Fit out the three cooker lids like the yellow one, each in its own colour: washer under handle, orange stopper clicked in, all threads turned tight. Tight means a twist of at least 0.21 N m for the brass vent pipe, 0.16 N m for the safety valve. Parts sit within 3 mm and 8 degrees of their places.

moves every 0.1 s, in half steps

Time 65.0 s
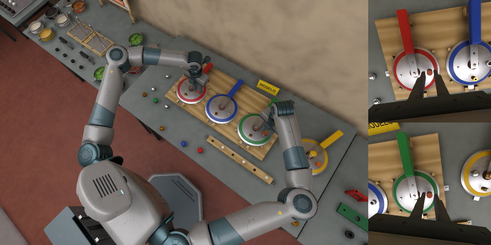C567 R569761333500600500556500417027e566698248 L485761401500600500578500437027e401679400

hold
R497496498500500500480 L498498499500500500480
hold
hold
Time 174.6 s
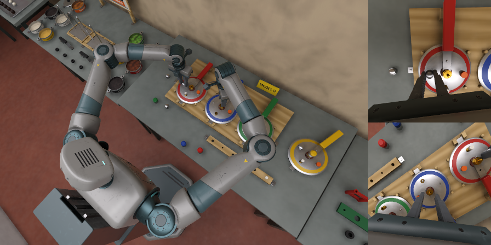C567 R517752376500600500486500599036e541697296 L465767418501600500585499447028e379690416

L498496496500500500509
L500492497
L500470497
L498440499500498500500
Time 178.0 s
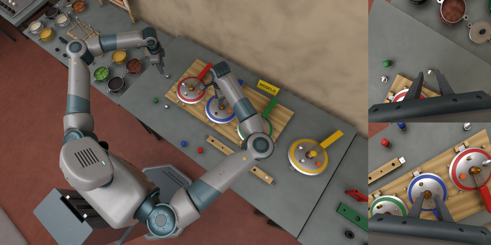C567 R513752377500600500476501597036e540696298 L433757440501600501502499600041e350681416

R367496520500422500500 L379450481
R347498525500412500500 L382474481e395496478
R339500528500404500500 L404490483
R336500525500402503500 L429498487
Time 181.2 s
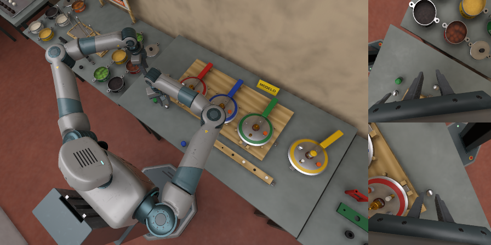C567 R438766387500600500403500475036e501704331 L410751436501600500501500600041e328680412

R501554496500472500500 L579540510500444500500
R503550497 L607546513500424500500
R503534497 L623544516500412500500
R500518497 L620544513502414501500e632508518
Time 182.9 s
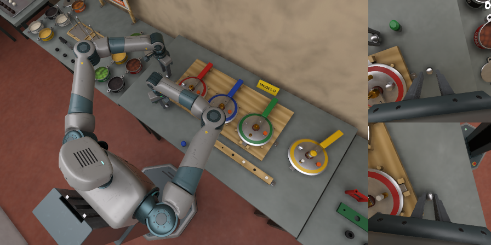C567 R438772387500600500407500463025e501707331 L438768440499600500435499576041e358684417

R539386486500476500500 L500550497500498500500
R573390473500454500500 L503532497
R605402464500434500500 L501518496
R635432453500414500500
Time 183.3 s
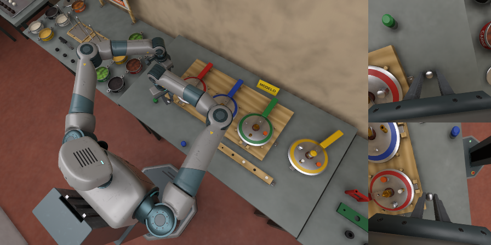C567 R445757385501600500414501449025e509697327 L438775440499600500434500575041e359688418

R655462445500400500500 L500500497500500500460
R666486442498392499500
R669496442498388499500
R669498442498388499500
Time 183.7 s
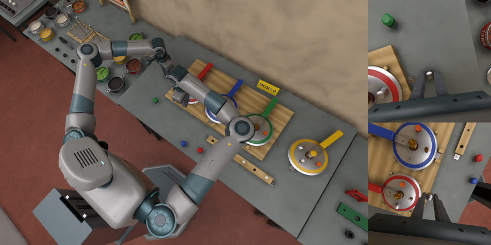C567 R472751376500600501460501408025e528696312 L438776440499600500434500575025e358688418

R670498440498388499500
R671498441498388499500
R671498441498388499500
R669498442498388499500
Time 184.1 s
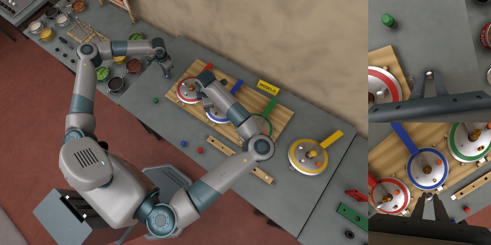C567 R500751367500600500521500402025e542697294 L438776440499600500434500575025e358688418

R664498443500390500500
R663498442500392500500
R662498444500394500500
R651498447500400497500
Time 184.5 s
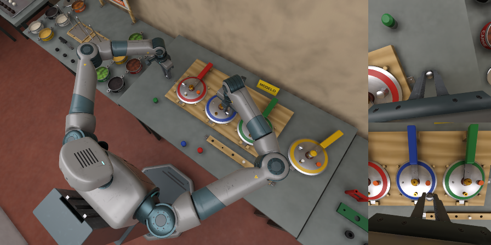C567 R523750359499600500567501426025e551698278 L438776440499600500434500575025e358688418

R634500454500410497500
R605506464500430497500
R576516473501448498500
R544532482501470498500
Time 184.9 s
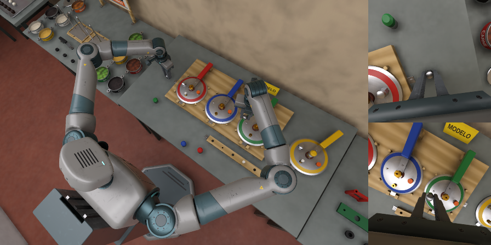C567 R545752352499600500595501468025e555699268 L438776440499600500434500575025e358688418

R521546491501484498500
R505548497
R500542497
R498528499
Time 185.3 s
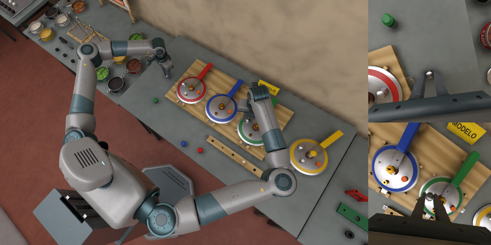C567 R548759351500600500597500475025e555703266 L438776440499600500434500575025e358688418

hold
R498506499
hold
hold
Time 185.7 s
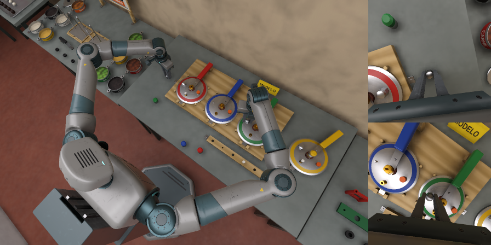C567 R548761351500600500597500475025e555704266 L438776440499600500434500575025e358688418

hold
hold
hold
R498498499
L498498499
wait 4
L498498499
hold
hold
R498506499 L498468499
R500512497 L500436497
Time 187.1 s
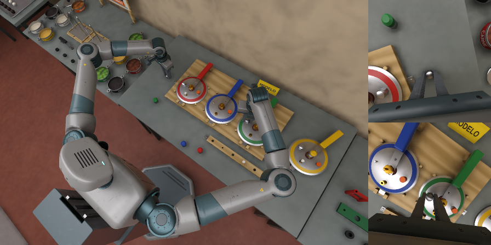C567 R548761351500600500597500475025e555704266 L438775440499600500434500575025e358688418

R498516496 L512400489500492500500
R498516496 L526386475500480500500e523442491
R498516496 L550386454500462500500
R500516497 L573400436502446501500
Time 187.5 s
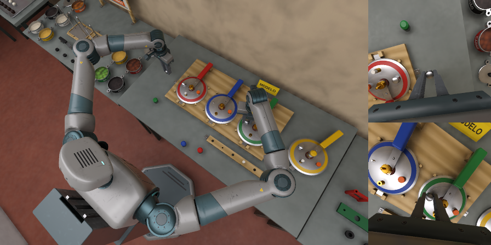C567 R548764351500600500597500475025e555705266 L442759438500600500428500569025e360680416

L593430419502432501500
R498508499 L608462408499422502500
L616484402500416500500
L618496399498412499500e621478472
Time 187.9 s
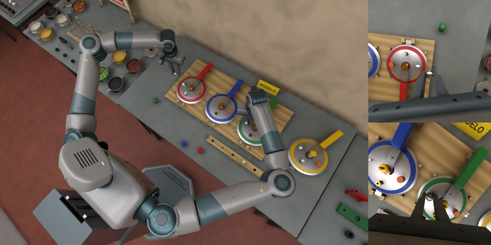C567 R548766351500600500597500475025e555706266 L458750424499600500406499535025e374673414

L621498398500412500500
L620498397500412500500
L621498398500412500500
L620498397501412498500
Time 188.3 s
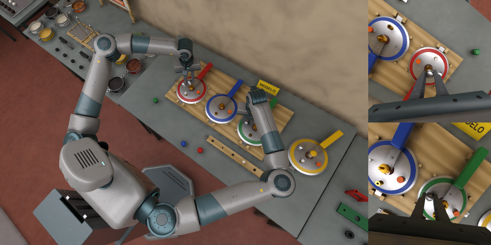C567 R548766351500600500597500475025e555706266 L477750408498600499401498487025e394669408

L621498398501412498500
L617498400501412498500
L606498410500420497500
L592500421500430497500
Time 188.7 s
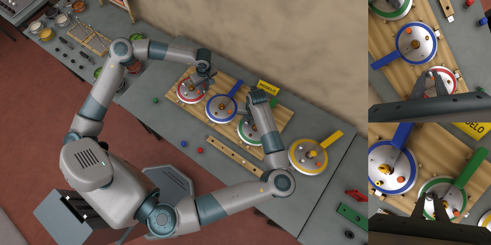C567 R548766351500600500597500475025e555706266 L496750392499600499418499443025e413667398

L569510441500448497500
L546522458500464500500
L525538477500480500500
L509548489
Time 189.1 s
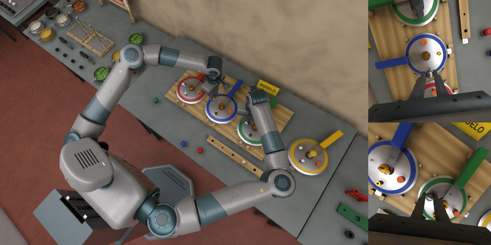C567 R548766351500600500597500475025e555706266 L506752385499600499434499425025e423669391

L501548496
L498540499
L497524500
L497514500
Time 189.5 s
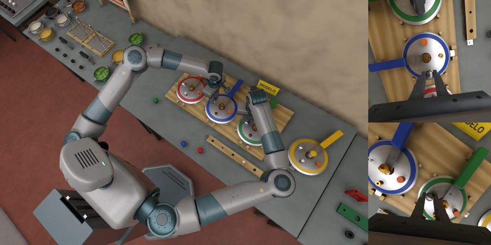C567 R548766351500600500597500475025e555706266 L507760384499600499436499424025e424672392

hold
hold
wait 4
L496500502
hold
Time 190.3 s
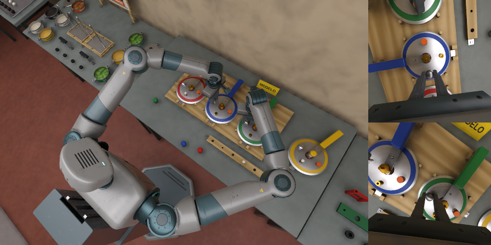C567 R548766351500600500597500475025e555706266 L507761384500600499435499424025e424673392

hold
L497498500
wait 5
L497504500
L496512502
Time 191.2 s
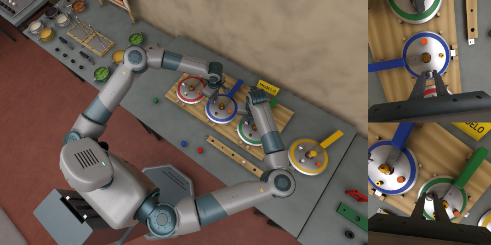C567 R548766351500600500597500475025e555706266 L506761384500600499435499424025e424673392

L496516502
L496516502
L497516500
L497516500
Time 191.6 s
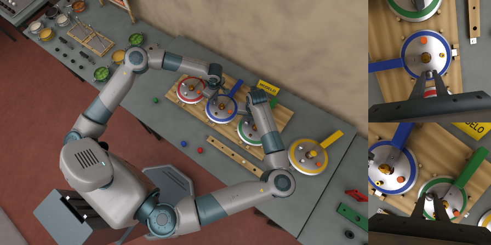C567 R548766351500600500597500475025e555706266 L506765384499600499436499424025e424675393

hold
L497506500
hold
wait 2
R500500500500508500500 L498500499500506500500
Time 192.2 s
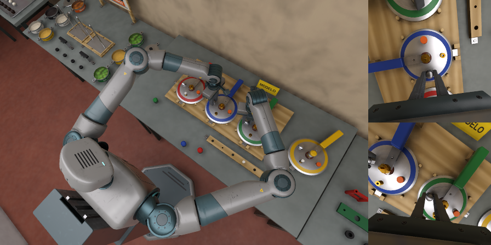C567 R548766351500600500597500474025e555706266 L506766384500600499435499424025e424675393

R500500500500546500500 L498500499500546500500
R500500500500592500500 L497500500500590500500
R498500499500630500500 L496500499500628500500e499524507
R498500499500646500500 L496500499500644500500
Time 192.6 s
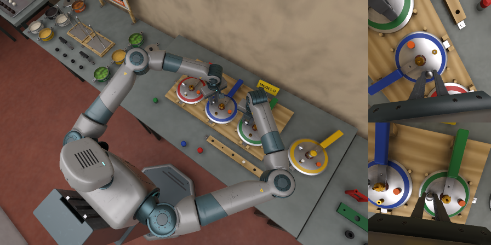C567 R548766351500600500574500432025e555707266 L506766384499600500408499462025e424677393

R498500499500652500500 L496500499500650500500
R498500499500652500500 L496500499500650500500
R498500499500654500500 L496500499500650500500
R498500499500654500500 L497500500500650500500
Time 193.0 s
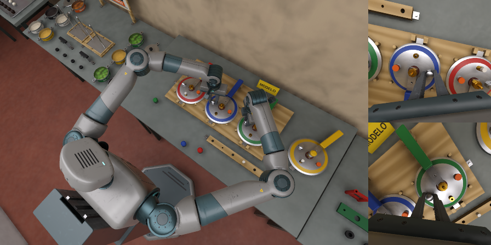C567 R548766351500600500499500400025e555708266 L506766384499600500410499543025e423681395

R498500499500654500500 L497500500500652500500
R498500499500654500500 L497500500500652500500
R498500499500652500500 L497500500500652500500e503520503
R498500499500652500500 L497500500500650500500
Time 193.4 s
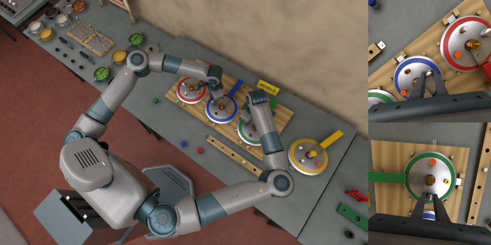C567 R548766351500600500424500435025e555709266 L506766384500600501471499596025e423684396

R498500499500652500500 L497500500500650500500
R498500499500652500500 L497500500500650500500
R498500499500654500500e498506506 L497500500500652500500
R498500499500654500500 L497500500500652500500
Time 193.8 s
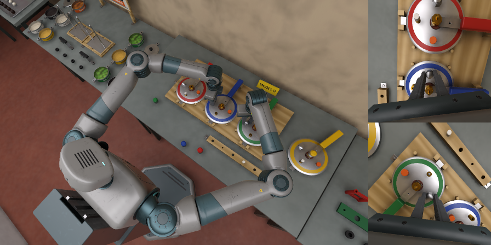C567 R548766351500600500401500513025e555711267 L506766384500600501552499586025e422686397

R498500499500654500500 L497500500500652500500
R498500499500652500500 L497500500500650500500
R497500500500652500500 L497500500500650500500
R497500500500652500500 L497500500500650500500
